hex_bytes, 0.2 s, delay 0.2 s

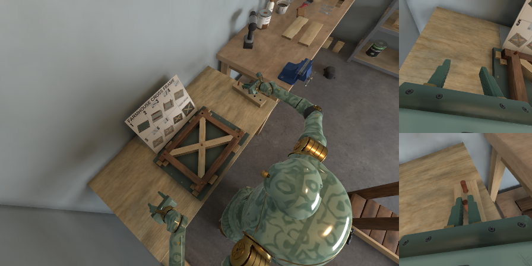R 271 1001 871, -59 53 60, 72 0 70, 10. L -265 916 98, -65 58 50, 61 0 79, 60. Base. Camera 1912, -5 89 45, 100 5 0

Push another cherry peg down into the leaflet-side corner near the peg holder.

7FE8057FD800800800FF0800800800800800800752800800800
